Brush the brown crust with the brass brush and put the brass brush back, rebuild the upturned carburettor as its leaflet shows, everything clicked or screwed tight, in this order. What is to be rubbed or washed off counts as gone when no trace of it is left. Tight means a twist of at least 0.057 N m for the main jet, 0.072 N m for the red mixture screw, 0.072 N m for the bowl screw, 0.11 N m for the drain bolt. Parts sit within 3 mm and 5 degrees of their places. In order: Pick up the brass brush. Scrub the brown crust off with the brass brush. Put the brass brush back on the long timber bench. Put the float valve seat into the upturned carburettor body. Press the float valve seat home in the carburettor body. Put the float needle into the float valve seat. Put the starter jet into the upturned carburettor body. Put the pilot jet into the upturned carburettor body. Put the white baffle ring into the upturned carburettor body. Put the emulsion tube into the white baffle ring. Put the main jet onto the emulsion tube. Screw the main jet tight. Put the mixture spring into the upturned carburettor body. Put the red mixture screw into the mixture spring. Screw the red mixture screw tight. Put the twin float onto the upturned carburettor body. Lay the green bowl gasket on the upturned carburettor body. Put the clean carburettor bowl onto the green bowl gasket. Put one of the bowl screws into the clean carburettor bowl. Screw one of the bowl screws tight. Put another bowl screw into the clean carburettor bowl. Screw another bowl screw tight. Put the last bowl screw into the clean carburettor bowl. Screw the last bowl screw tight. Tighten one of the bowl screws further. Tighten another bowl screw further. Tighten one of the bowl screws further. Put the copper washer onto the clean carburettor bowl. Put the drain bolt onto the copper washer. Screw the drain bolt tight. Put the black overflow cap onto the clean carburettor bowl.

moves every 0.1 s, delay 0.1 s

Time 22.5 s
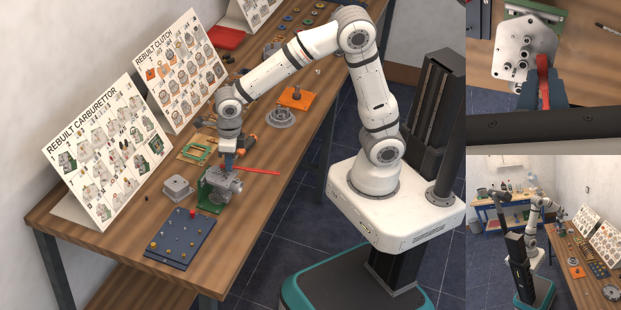C541 R495782565502600500511500599011e572673573

R520504498
R520504498500500499500
R506503499
R490503501
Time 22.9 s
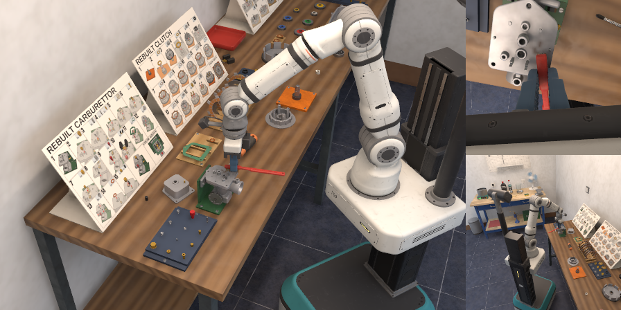C541 R500782564501600500511500599011e576671574

R480503502
R480504503
R495503501
R511503499
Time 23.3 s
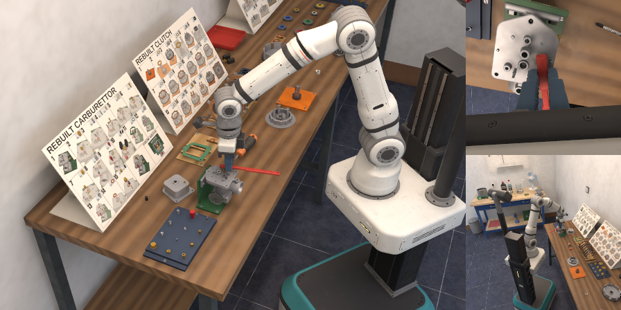C541 R495782565502600500511500599011e572673573

R520503498
R520503498
R506503499
R490503501
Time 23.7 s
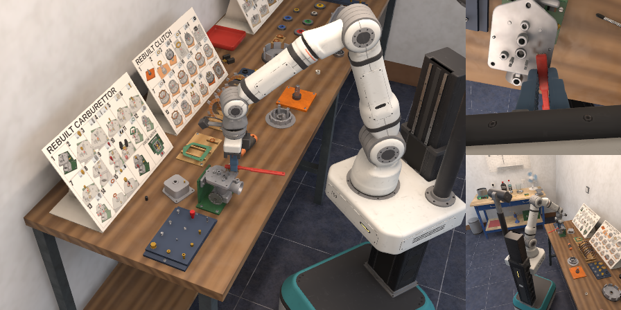C541 R500782564502600500511500599011e576671574

R479503502
R480503503
R494503501
R511503499
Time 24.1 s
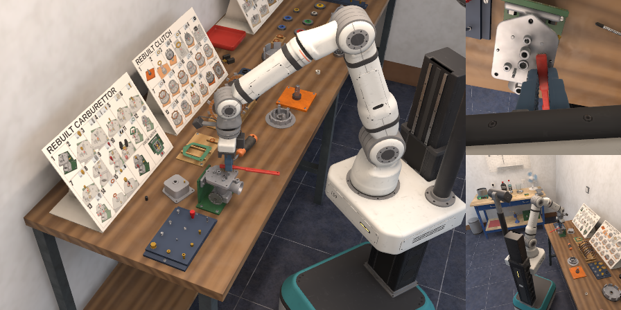C541 R495782565502600500511500599011e572673573

R520503498
R520503498
R505503499
R489503501
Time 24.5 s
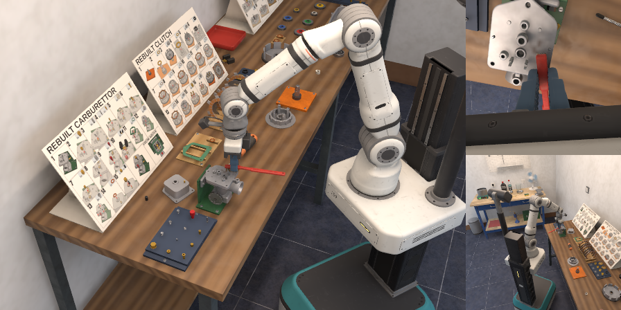C541 R501782564501600500511500599011e576671574

R479503502
R480503502
R495503501
R510503499
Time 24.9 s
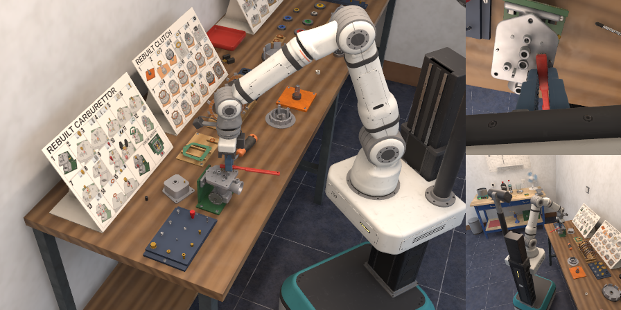C541 R495782565502600500511500599011e571673573

R520503498
R521503498
R514503498
hold
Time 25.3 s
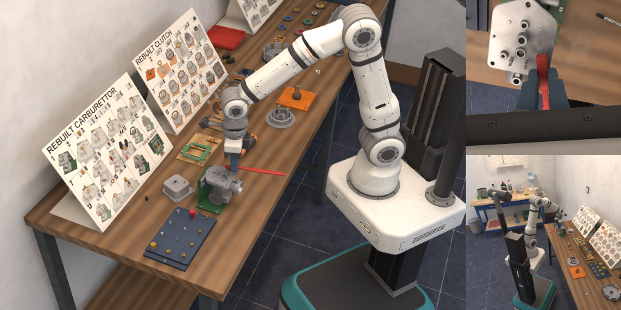C541 R501782564501600500511500599011e576671574

hold
hold
R492503501
R484503502
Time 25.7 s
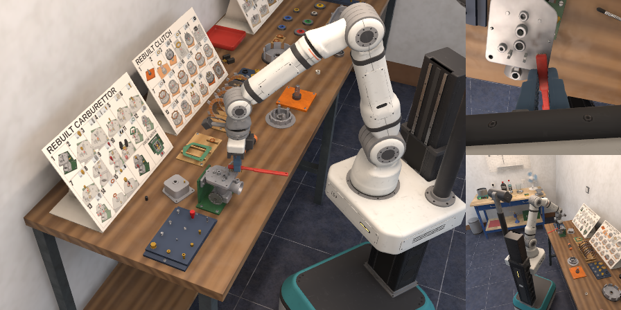C541 R502782564502600500511500599011e577671574

R477503503
R480503502
R494503500
R510503499
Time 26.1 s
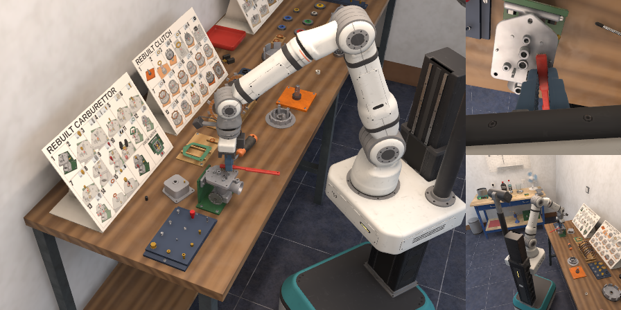C541 R495782565502600500511500599011e571673573

R520503498
R520503498
R506503499
R490503501
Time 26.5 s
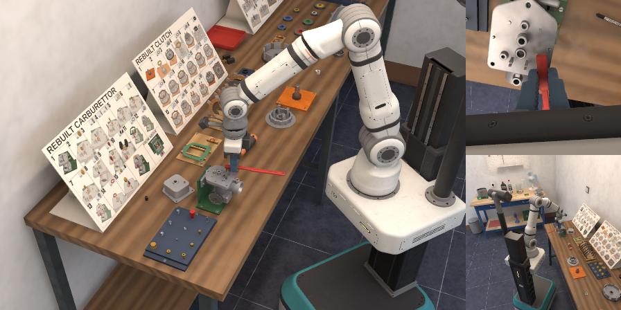C541 R501782564502600500511500599011e576671574

R479503502
R479503502
R494503501
R510503499
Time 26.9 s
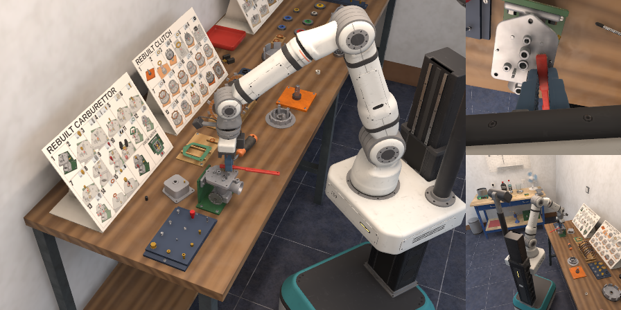C541 R495782565502600500511500599011e571673573

R520503498
R520503498
R506502499
R490502501
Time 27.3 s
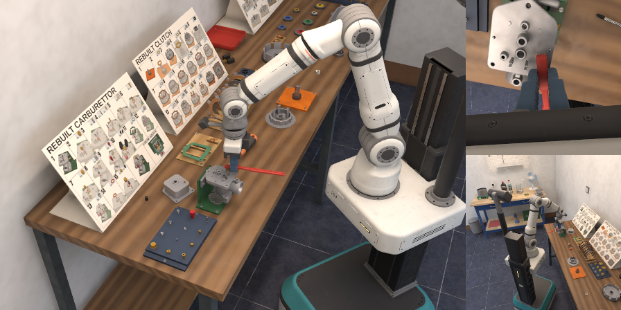C541 R500782564502600500511500599011e576671574

R479502502
R480502502
R495502501
R511502499
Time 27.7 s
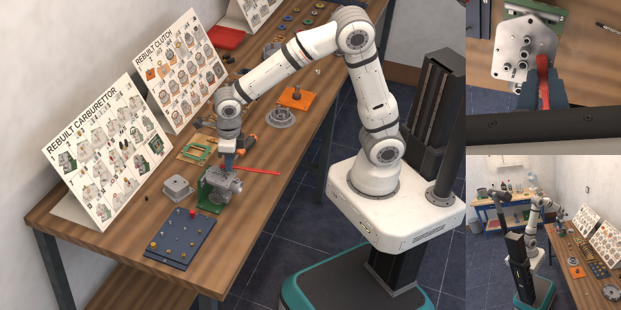C541 R495782565503600500511500599011e571673573

R521502498
R519502498
R504502499
R489502501
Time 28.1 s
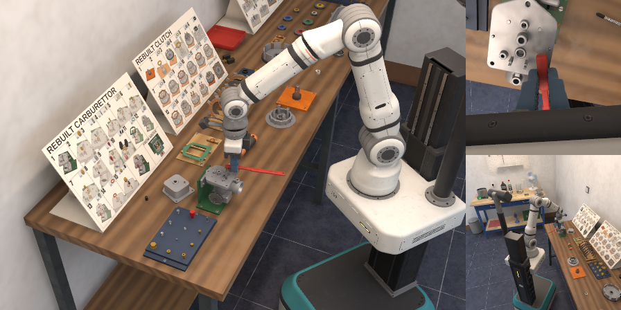C541 R501782564502600500511500599011e576671574

R479502502
R480502502
R495502501
R510502499
